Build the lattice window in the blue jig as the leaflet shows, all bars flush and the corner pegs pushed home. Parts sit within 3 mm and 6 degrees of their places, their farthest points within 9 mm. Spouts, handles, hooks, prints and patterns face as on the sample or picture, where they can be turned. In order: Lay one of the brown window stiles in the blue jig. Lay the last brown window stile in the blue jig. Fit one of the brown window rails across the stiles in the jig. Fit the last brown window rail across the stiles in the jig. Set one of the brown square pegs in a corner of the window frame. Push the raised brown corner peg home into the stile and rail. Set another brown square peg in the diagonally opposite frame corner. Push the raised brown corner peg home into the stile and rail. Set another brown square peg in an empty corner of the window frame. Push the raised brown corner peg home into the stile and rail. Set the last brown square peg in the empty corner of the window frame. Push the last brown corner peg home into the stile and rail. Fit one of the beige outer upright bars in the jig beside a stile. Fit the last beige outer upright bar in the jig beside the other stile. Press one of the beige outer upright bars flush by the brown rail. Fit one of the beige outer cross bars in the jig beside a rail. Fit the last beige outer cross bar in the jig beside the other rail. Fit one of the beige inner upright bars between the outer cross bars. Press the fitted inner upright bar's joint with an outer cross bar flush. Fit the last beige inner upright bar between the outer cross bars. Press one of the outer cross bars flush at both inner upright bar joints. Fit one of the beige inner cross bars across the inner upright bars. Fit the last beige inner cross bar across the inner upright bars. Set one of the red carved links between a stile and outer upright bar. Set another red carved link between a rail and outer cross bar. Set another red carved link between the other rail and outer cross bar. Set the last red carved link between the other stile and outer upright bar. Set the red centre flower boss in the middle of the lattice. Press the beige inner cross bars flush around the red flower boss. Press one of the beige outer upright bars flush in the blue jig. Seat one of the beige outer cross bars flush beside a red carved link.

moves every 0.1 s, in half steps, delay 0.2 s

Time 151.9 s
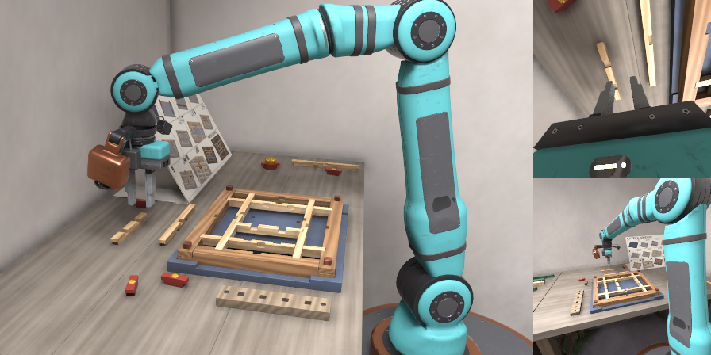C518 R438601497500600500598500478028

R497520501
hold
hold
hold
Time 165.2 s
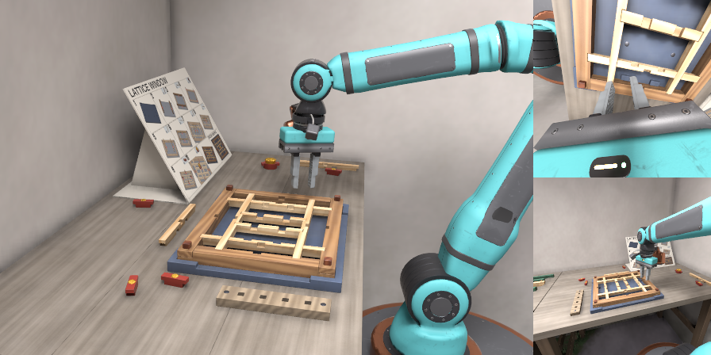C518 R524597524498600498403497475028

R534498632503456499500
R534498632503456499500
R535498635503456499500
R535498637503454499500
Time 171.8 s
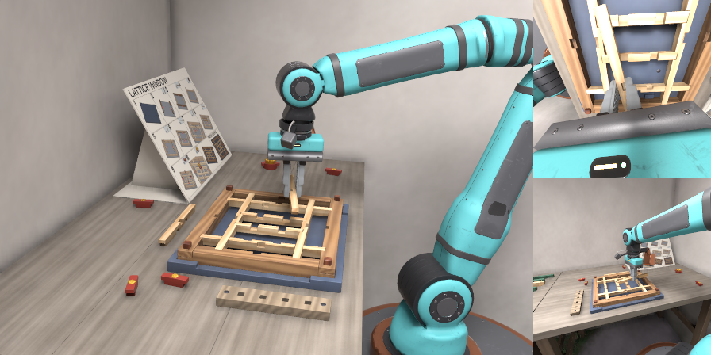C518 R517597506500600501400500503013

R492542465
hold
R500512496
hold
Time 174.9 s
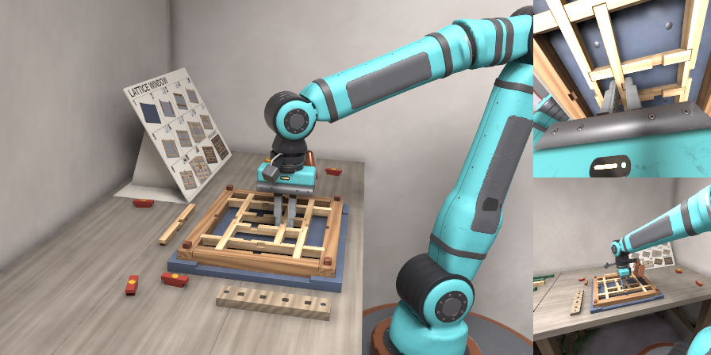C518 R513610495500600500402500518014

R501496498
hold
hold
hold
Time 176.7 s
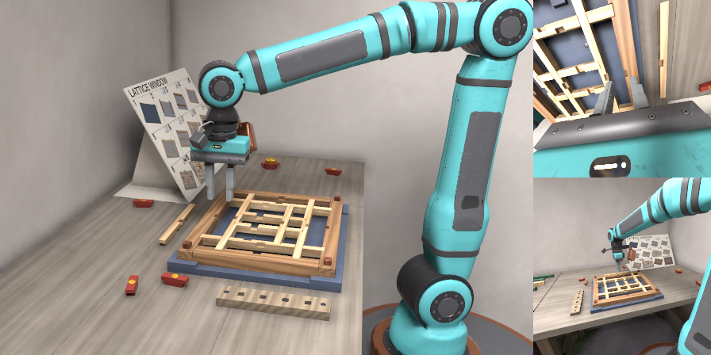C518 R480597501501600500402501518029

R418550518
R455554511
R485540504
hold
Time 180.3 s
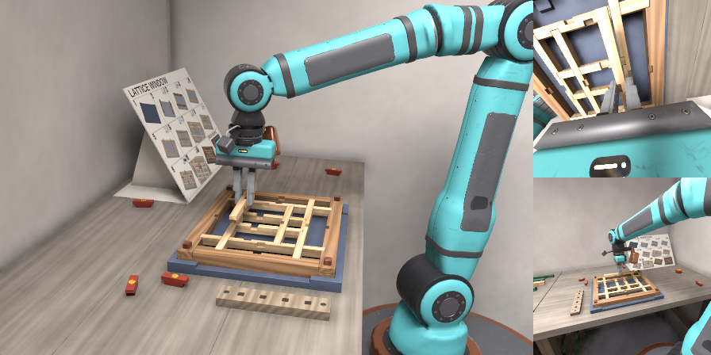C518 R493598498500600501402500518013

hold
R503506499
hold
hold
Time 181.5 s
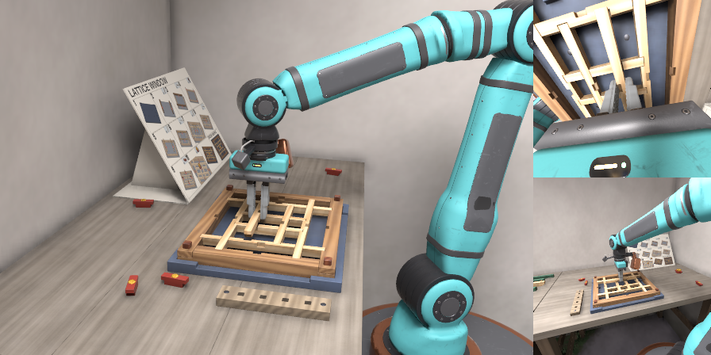C518 R500604497500600500402500518013

R501512498
R502512501
R502514501
R502514501
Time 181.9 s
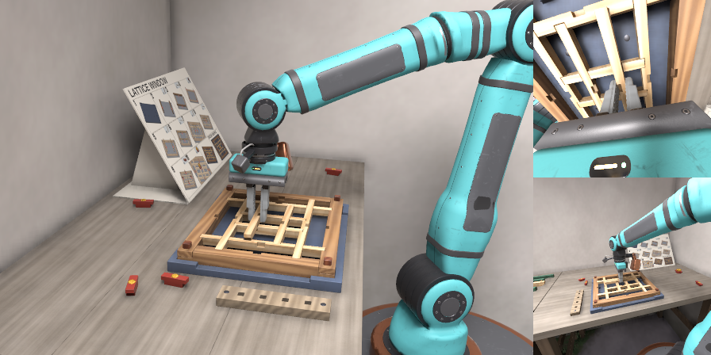C518 R500606497500600500402500518013

R503514499
R503514499
R503516499
R502514501
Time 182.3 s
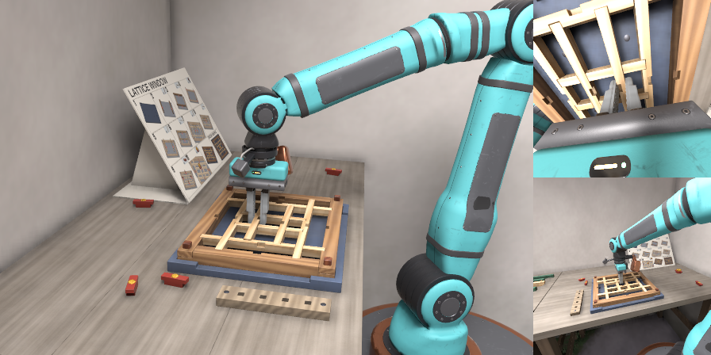C518 R499608497500600501402500518014

hold
R502510501
hold
hold
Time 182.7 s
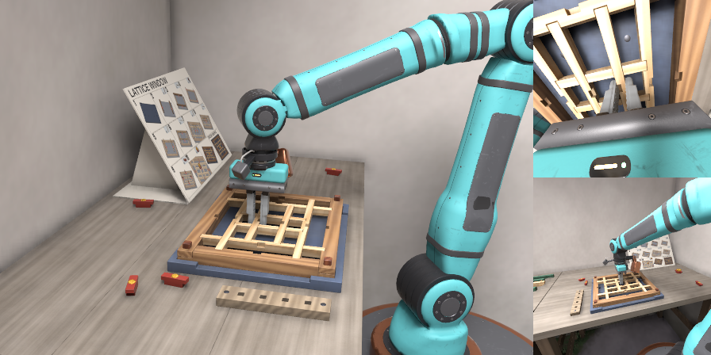C518 R500609497500600500402500518013

R502504501502500501510
R502500501
R503494499
R503490499500500500500
hold
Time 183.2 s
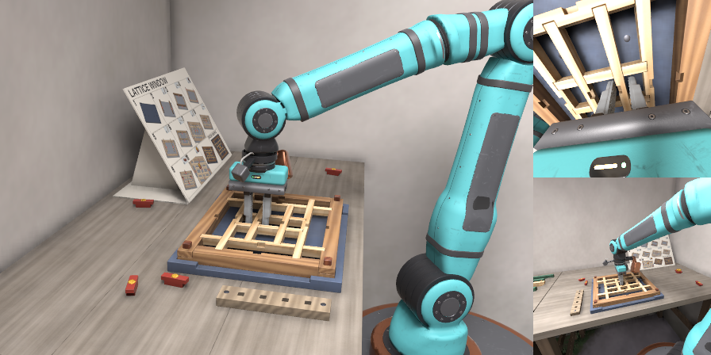C518 R499610497500600501402500518023

hold
hold
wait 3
R501474498
R495450493
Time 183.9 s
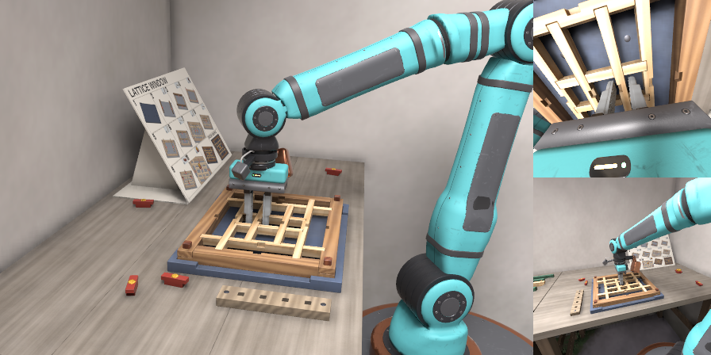C518 R500609497500600500402500518023

R475432470500496500500
R451436445500492500500
R429454421500488500500
R418470409500488500505
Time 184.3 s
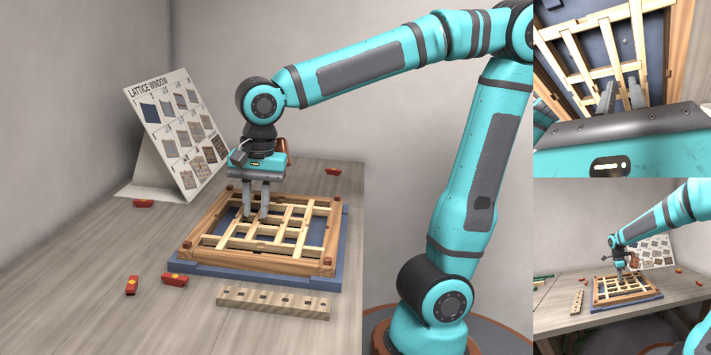C518 R498602495500600501402500517023

R414484403500486500500
R413492400498486499500
R413496400497486501500
R413498400497486501500
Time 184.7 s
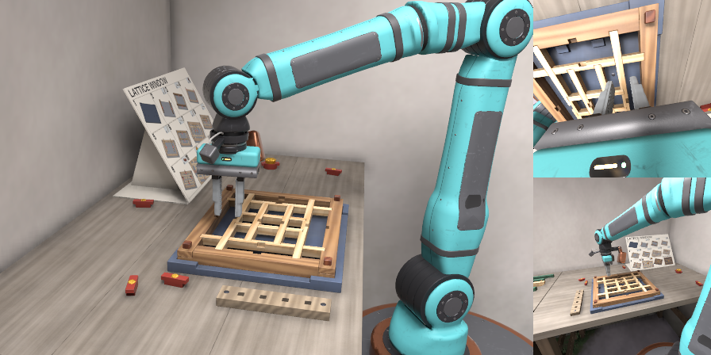C518 R484597480500600501401500510028

R413498400499486502500
R412500402499486502500
R412504402499488502500
R413510404497488501500
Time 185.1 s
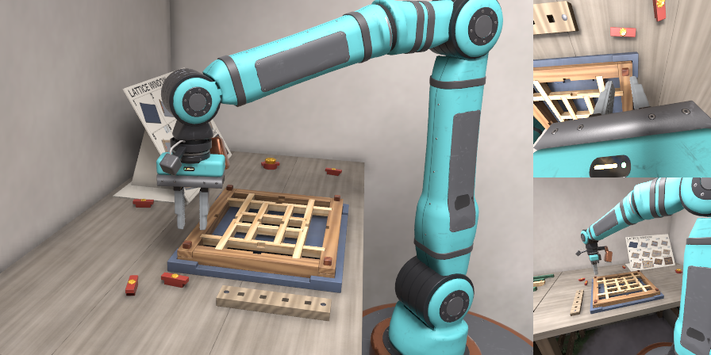C518 R471597465500600501400500503028

R418522409498488499500
R427536418498488499500
R450548442
R475552470499496502500
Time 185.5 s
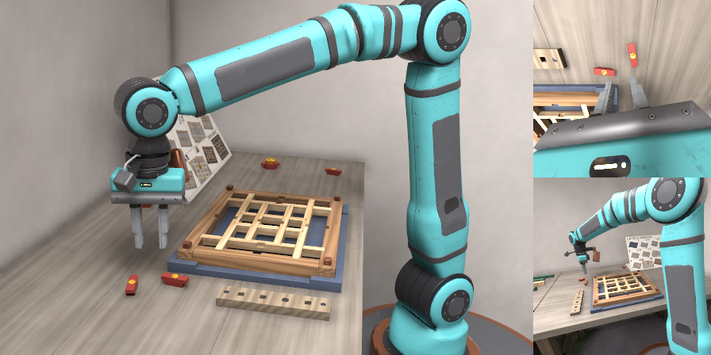C518 R454599447500600501400500495028

R493536492
hold
hold
hold
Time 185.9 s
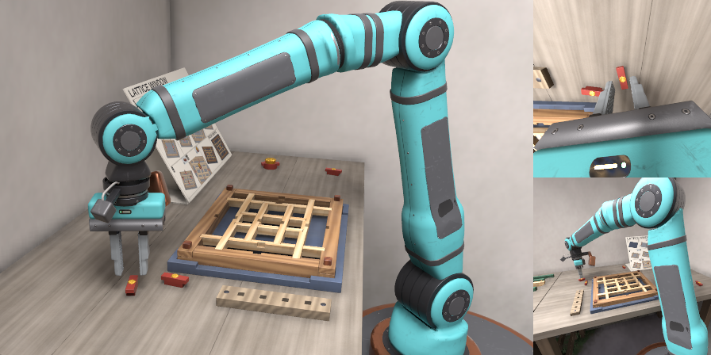C518 R449607441500600500400500492028

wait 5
R503510504
R503524504
R501534503
R502532501
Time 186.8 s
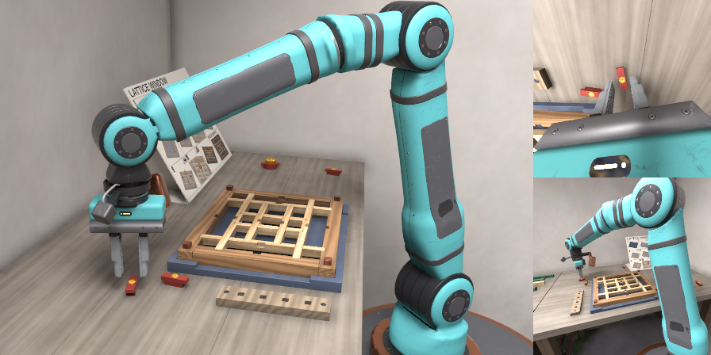C518 R449608441500600500400500492028

R502524501
R502514501
R502506501
hold
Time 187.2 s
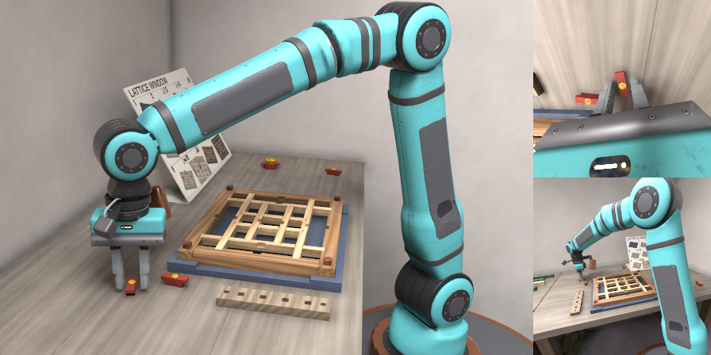C518 R449614441500600500400500492028

R502498501500500500472
hold
hold
hold
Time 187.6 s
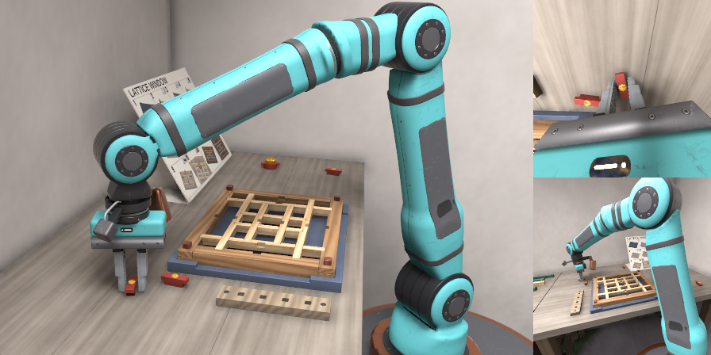C518 R449615441500600500400500492021

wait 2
R501468503
R506440505
R529410514499504502500
R559406529500508500500
R593420543500514500500
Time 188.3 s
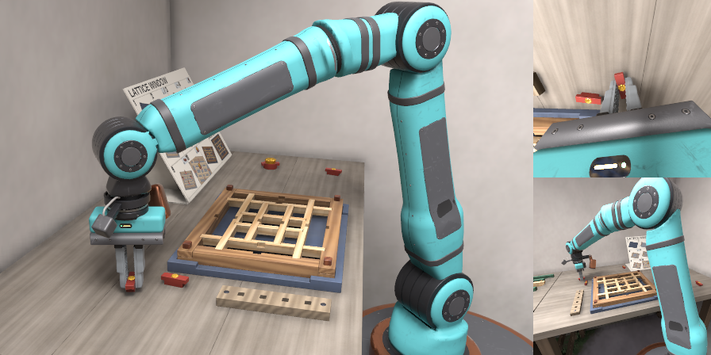C518 R449611441500600500400500492013

R616446554500516500500
R629472560498518499500
R632486562500518500500
R634496563501520498500
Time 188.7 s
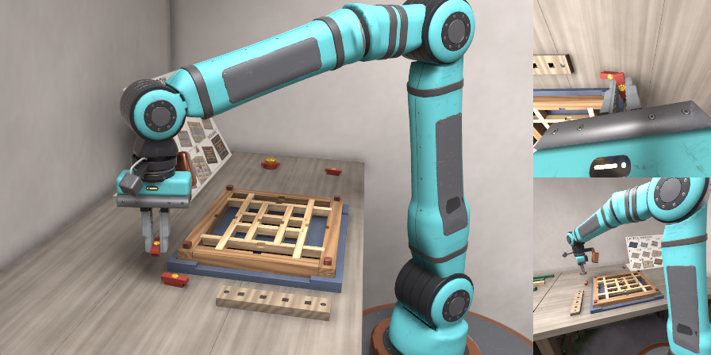C518 R461598447500600500400500498013

R634500563501520498500
R632506562501520498500
R622514560500518500500
R592530545500512500500
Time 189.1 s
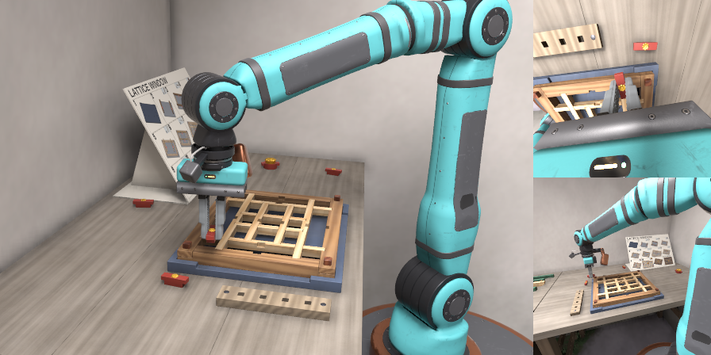C518 R480597456499600500400499508013

R556542527
R523536511
R507522504501502498500
hold
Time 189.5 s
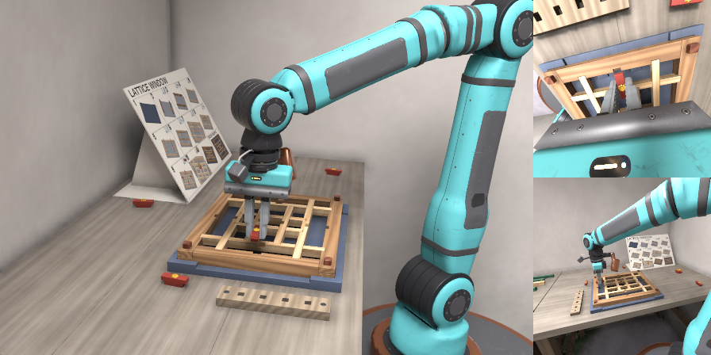C518 R500601465499600500402499518013

hold
hold
hold
R502500501
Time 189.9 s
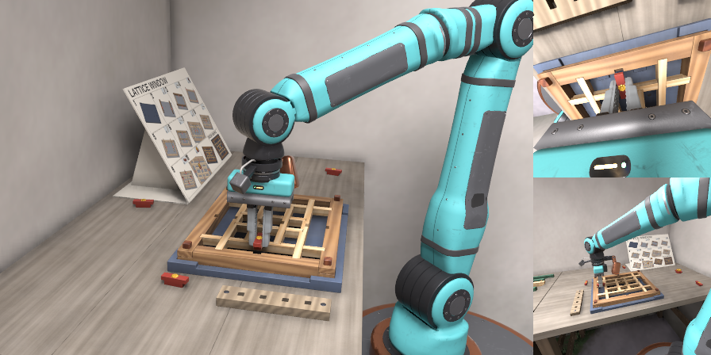C518 R501604465500600500402500518013

R502504501
R502508501
R502510501
R502510501
R502512501
R502512501
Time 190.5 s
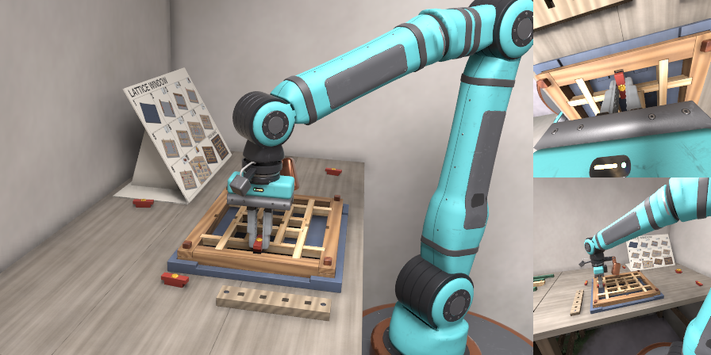C518 R501605465500600500402500518013

R502514501
R502514501
R502516501
R502516501
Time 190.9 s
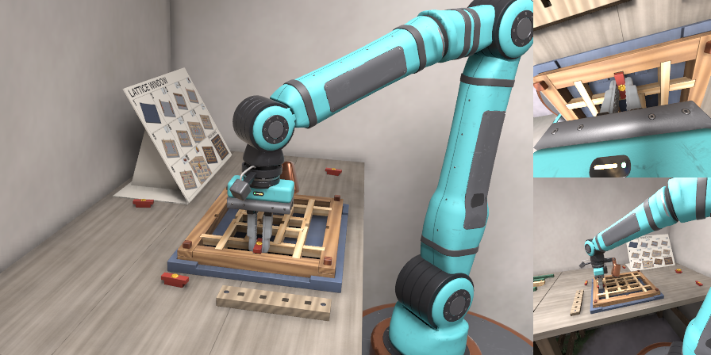C518 R501607465500600500402500518013

R502514501
R502510501
hold
hold
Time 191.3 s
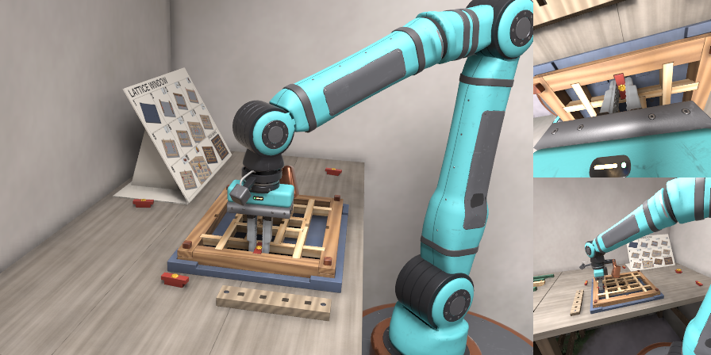C518 R501609465500600500402500518013

R502504501500500500510
R502498501
hold
hold
hold
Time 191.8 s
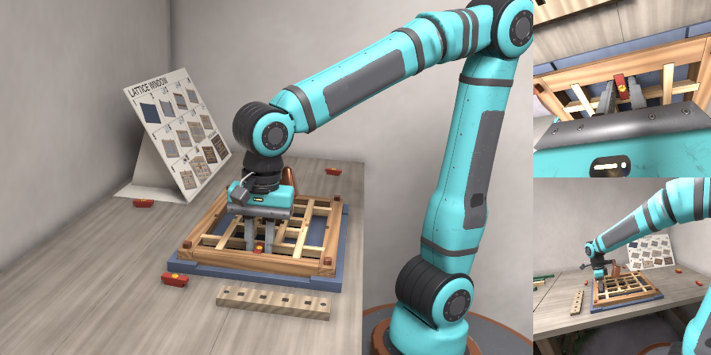C518 R501610465500600501402500518023

R502496501
hold
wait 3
R500472500499498502500
R495448497499492502500
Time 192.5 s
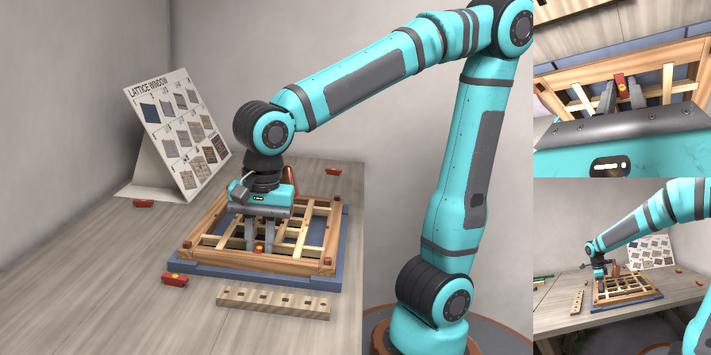C518 R501609465500600501402500518023

R477430489499470502500
R457436479500448500500
R440454468501428498500
R433472465501420498505
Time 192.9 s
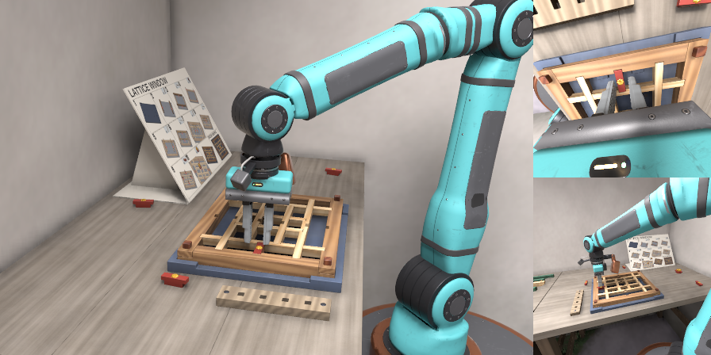C518 R499601464499600500400499510023

R433486463500416500500
R433492465499416502500
R433496465499416502500
R433500465500416500500
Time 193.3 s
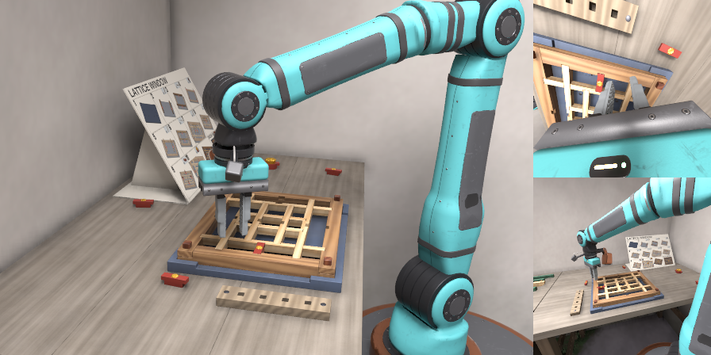C518 R489597459500600501404501471028

R431502464500416500500
R431508464500418500500
R434522466497420501500
R440536468497426501500
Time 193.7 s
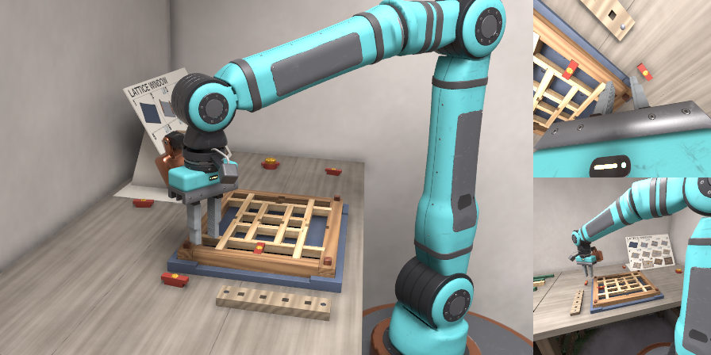C518 R476597452500600501434501425028

R457548479499446502500
R477552489499470502500
R493540496
hold
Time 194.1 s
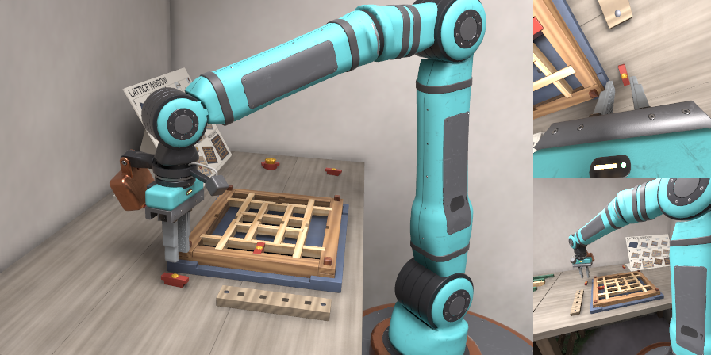C518 R466603447500600500468500405028

R502504501500500500500
hold
hold
hold
